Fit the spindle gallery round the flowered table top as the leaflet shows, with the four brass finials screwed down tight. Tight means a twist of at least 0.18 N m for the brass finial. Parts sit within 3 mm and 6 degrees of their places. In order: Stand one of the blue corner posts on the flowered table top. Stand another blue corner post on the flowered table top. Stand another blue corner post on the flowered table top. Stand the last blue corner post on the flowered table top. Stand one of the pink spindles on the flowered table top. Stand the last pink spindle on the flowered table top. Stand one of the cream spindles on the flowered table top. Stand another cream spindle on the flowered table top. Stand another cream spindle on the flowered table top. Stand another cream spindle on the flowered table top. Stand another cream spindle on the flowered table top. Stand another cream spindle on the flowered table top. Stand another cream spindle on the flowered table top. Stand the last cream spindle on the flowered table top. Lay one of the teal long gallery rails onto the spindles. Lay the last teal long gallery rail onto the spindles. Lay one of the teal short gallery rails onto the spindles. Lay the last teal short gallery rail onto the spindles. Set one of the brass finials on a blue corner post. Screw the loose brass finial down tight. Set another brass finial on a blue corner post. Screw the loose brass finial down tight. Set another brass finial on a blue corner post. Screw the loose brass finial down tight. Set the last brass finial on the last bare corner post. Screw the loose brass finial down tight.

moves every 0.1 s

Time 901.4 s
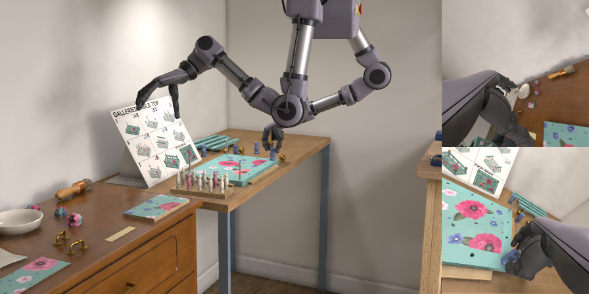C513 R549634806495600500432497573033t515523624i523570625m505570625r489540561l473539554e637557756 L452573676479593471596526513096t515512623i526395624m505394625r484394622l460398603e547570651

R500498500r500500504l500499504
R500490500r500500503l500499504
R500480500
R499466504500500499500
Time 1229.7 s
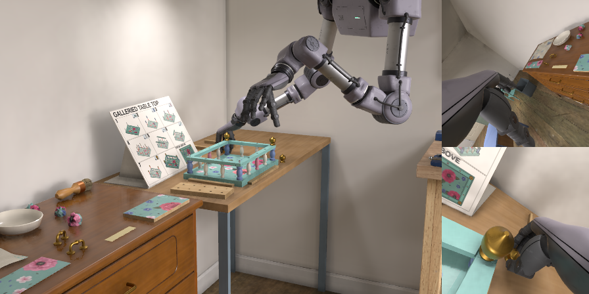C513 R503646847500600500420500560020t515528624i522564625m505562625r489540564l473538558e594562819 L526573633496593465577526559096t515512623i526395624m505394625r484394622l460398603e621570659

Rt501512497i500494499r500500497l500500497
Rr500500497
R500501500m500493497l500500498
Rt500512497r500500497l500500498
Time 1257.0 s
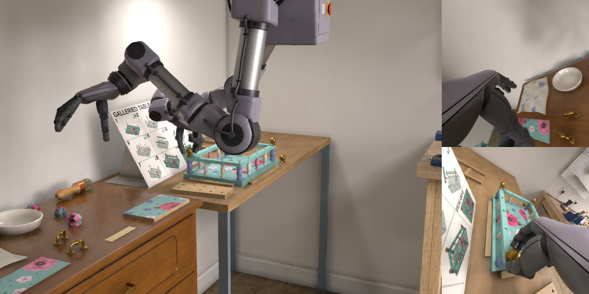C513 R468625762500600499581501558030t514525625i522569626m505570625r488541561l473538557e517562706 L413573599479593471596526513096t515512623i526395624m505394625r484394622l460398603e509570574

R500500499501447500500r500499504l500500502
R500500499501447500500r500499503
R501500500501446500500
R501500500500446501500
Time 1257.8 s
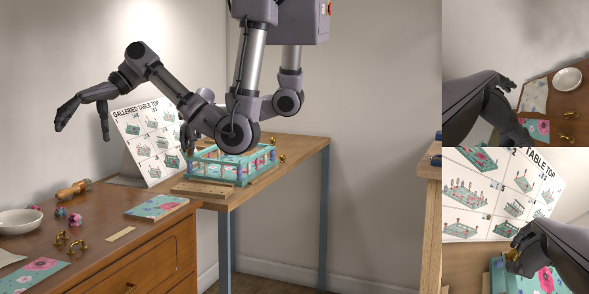C513 R469625762501600500446501584028t515525625i522568626m505568625r489540566l473538559e554570705 L413573599479593472596526513096t515512623i526395624m505394625r484394622l460398603e508570574

R501500500499447501500
R501499500499446501500
R501499500499446501500
R500499500499445501500
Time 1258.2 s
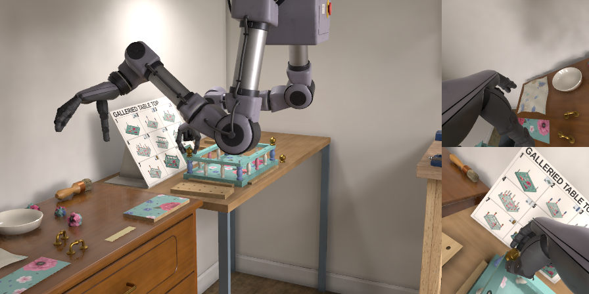C513 R469625762501600501406501534028t515525625i522568626m505568625r489540566l473538559e564565720 L413573599479593472596526513096t515512623i526395624m505394625r484394622l460398603e509570574

R500499501498446501500
R500499501498446500500
R500499501498447500500
R499499500498445500500
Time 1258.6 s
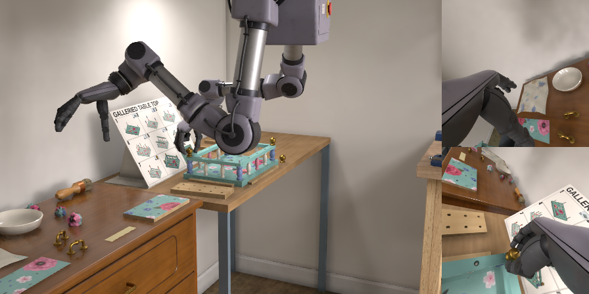C513 R469625762501600502413501451028t515525625i522568626m505568625r489540566l473538559e556558735 L413573599479593471596526513096t515512623i526395624m505394625r484394622l460398603e509570574

R499498500498448500500
R499498500498458500500
R500498499499470500500
R501499499499484499500
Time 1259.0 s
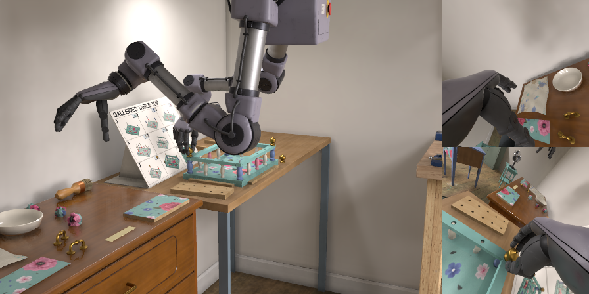C513 R469624762499600501455500410028t515525625i522568626m505568625r489540566l473538559e538555738 L413573599479593471596526513096t515512623i526395624m505394625r484394622l460398603e509570574

R500500500499494499500
hold
R500500500
Rt500502500i500497500m500498500
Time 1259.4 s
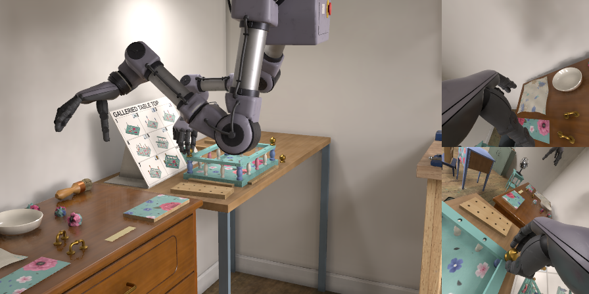C513 R469624762500600500460500408028t515525625i522568626m505568625r489540566l473538559e536555738 L413573599479593471596526513096t515512623i526395624m505394625r484394622l460398603e509570574

Rt500506500i499493500m500495500
Rm500495500
R500500500501501500500t500501500i499493500m500495500
Rt500499499i500498499m500495500
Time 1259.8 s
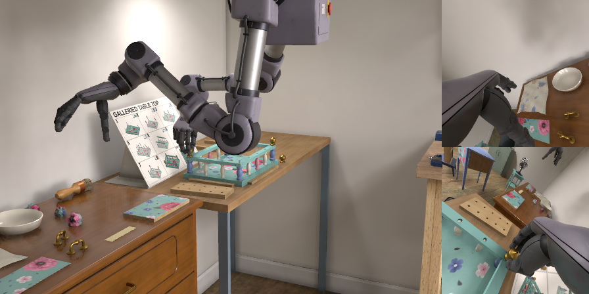C513 R469624762500600500460500408021t515528625i522564626m505564625r489540566l473538559e536555738 L413573599479593471596526513096t515512623i526395624m505394625r484394622l460398603e509570574

R500500500500501500500m500495500
Rt500508498i500495498m500499499
R500500501500501500500t501514497i499492498m500498498r500500498l500500498
R500500501500502500500t501515497m500497498r500500497
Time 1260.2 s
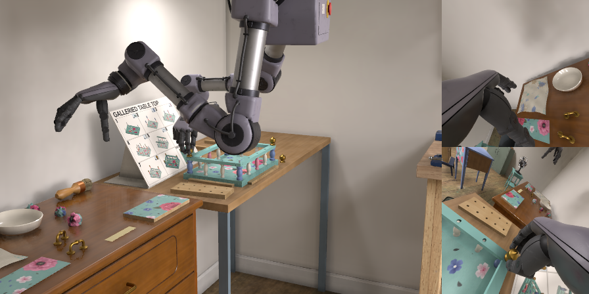C513 R469625762500600500459500409020t515528624i522562626m505562625r489540566l473538559e536555738 L413573599479593471596526513096t515512623i526395624m505394625r484394622l460398603e509570574

R500500500500507500500t501513497i499491498m500496498r500500497l500500497
R500500500500515500500r500500497
R500500500500531500500m500495498r500500497l500500498
R500500500500546500500t502512497r500500497l500500498
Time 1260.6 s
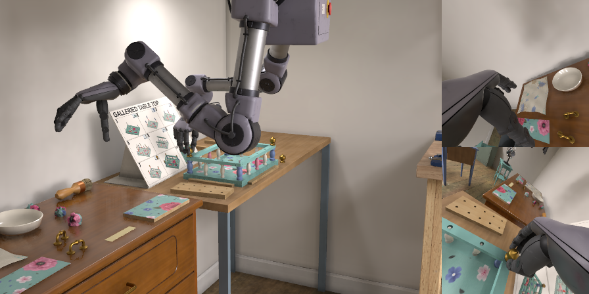C513 R469625762501600500439500421019t514529624i522562626m505562625r489540562l473538556e544556738 L413573599479593472596526513096t515512623i526395624m505394625r484394622l460398603e509570574

R500500500500554500500t502513497r500500497l500500498
R500501500500556500500t503515497i499490497m500494498r500501497l500501498
R500501500501556501500t503516496i499489497m500493497r500501497l500501498
R500501499501556501500l500501498
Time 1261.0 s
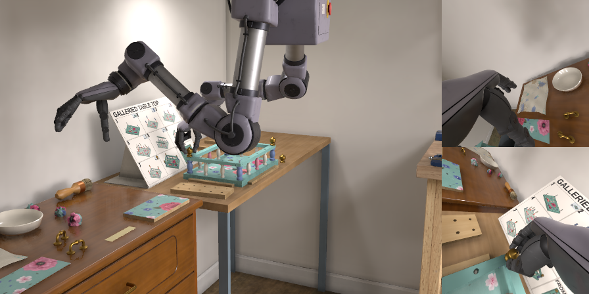C513 R469624762501600499401501485019t515529625i522562626m505562625r488541558l473539553e562560730 L413573599479594472596526513096t515512623i526395624m505394625r484394622l460398603e508570574

R499501499501557501500r500501498l500501498
R499501500501556500500
R499501499501556500500
R499501499501556500500
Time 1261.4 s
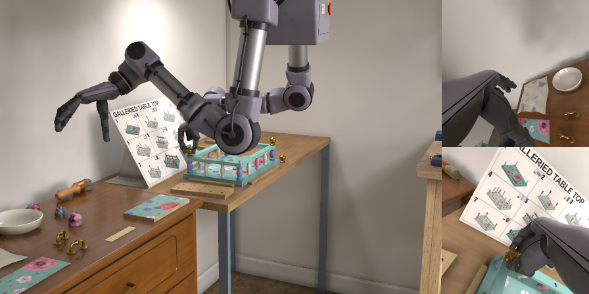C513 R469624762500600499420501559018t514529625i522562626m505562625r488542556l472540551e561568712 L413573599479593471596526513096t515512623i526395624m505394625r484394622l460398603e509570574

R499501499501557499500
R499501499501557499500
R499501499501557499500
R499501500501557499500
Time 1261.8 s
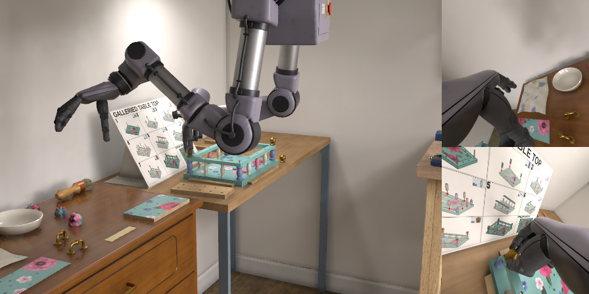C513 R469625762499600499476501597018t514529625i522562626m505562625r488542556l472540551e546570701 L413573599479593471596526513096t515512623i526395624m505394625r484394622l460398603e509570574

R499500500500557499500
R499500499500556499500
R499500499500557498500t505516495r500501500l500501500
R499500499499556498500
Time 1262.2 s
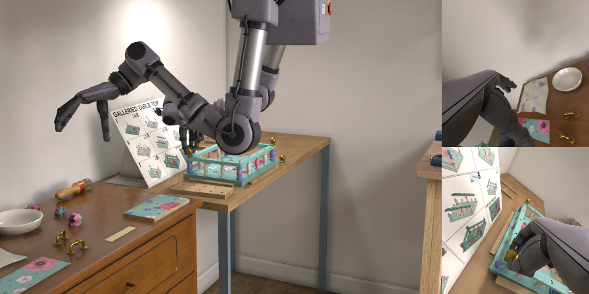C513 R469625762499600500560501580018t514529625i522562626m505562625r488542556l472540551e525566703 L413573599479593471596526513096t515512623i526395624m505394625r484394622l460398603e509570574

R499500499499556499500
R499500500499555499500
R499500499499543499500
R499499500499529499500
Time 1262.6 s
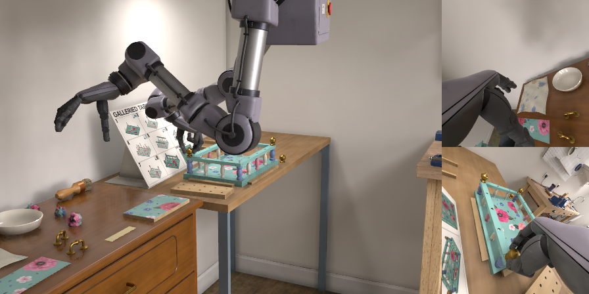C513 R469625762499600501596501526018t515529624i522562626m505562625r488543556l472540551e509556712 L413573599479593471596526513096t515512623i526395624m505394625r484394622l460398603e509570574

R499499500499514499500
R499500500499505500500
hold
hold
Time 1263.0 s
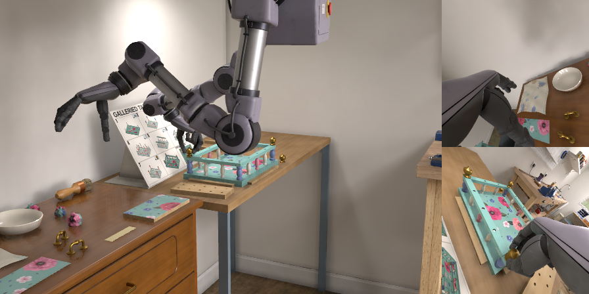C513 R469625762500600500600500508018t515529624i522562626m505562625r488543556l472540551e506554714 L413573599479593471596526513096t515512623i526395624m505394625r484394622l460398603e509570574

Rt502512497i499491497m500495498
R499500500500499500500t501504499i500497499m500498499
R499500500500498500500t500499500i500501500m500501500
hold
R499500500499497500500t500499500m500501500
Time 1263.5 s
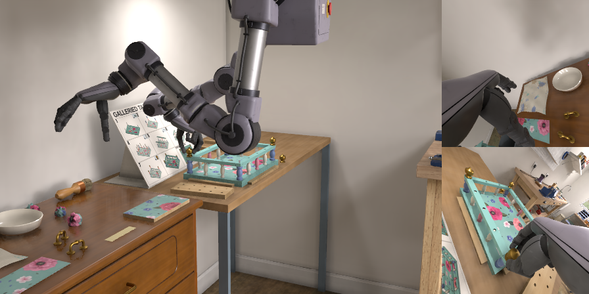C513 R469625762499600501600500510021t515528624i522564627m505563625r488543556l472540551e507554714 L413573599479593471596526513096t515512623i526395624m505394625r484394622l460398603e509570574

R499500500499494500500t500499500i500501500m500501500
R499500500500485500500t500497500i500502500m500503500
R499500500500475500500t500496500i501505499m500505500r500499503l500499502
R500500499500462500500t500498500i501505499m500505500r500499505l500499504
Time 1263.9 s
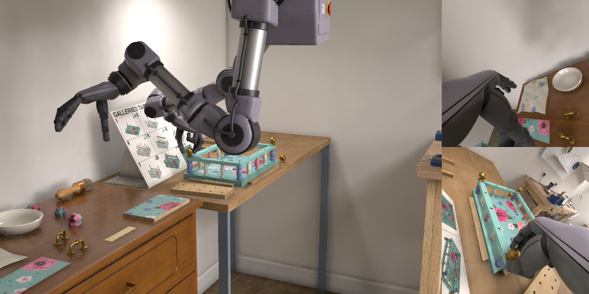C513 R469625763499600500596501529027t515525624i522566626m505567625r488542556l472540552e510557711 L413573599479593471596526513096t515512623i526395624m505394625r484394622l460398603e509570574

R500501499500452500500i500503499r500499505l500499504
R501501498501447500500t500501500m500500499r500499506l500499504
R500500499501447500500i500499500m500499500r500499505l500499504
R500500499501446500500i500499500r500499504l500499503
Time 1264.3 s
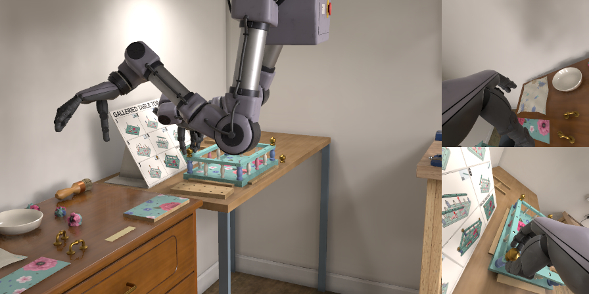C513 R468625762500600499554501584030t515525624i522569626m505569625r489541564l473539557e526566702 L413573599479593471596526513096t515512623i526395624m505394625r484394622l460398603e509570574

R500500500500446500500l500499502
R501501500500446501500
R500500500500446501500
R501500500500446501500
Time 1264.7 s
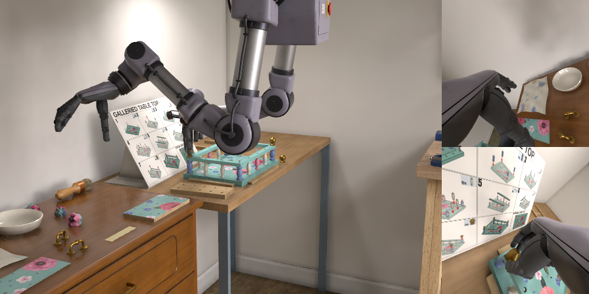C513 R468625762501600499481501598029t515525624i522569626m505569625r489540566l473538559e546570701 L413573599479593472596526513096t515512623i526395624m505394625r484394622l460398603e508570574

R500500500500447501500
R501500500500446501500
R501500500499447501500
R500499500499447501500
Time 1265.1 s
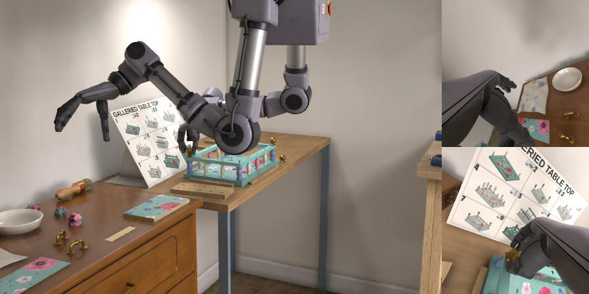C513 R469625762501600501419501559029t515525624i522569626m505569625r489540566l473538559e560568711 L413573599479593472596526513096t515512623i526395624m505394625r484394622l460398603e508570574

R500499500499446501500
R500499500498445501500
R501500501498446500500
R500499501498446500500
